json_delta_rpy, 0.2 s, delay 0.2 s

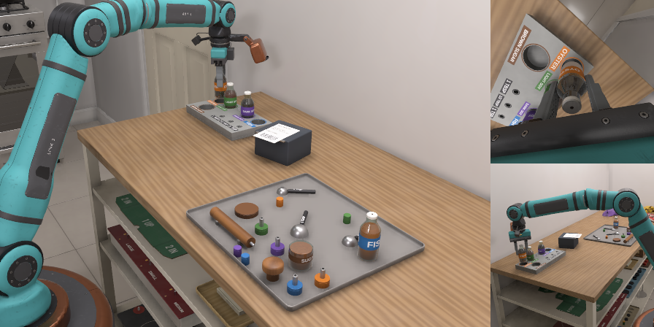R 754 501 98, 0 0 -100, 41 91 0, 41. Base. Camera 275 -1255 680, 28 86 -44, 95 -30 0

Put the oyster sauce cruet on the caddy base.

{"arm": {"position": {"x": 0.2, "y": 0.1, "z": -7.3}, "grip": 0.27}}
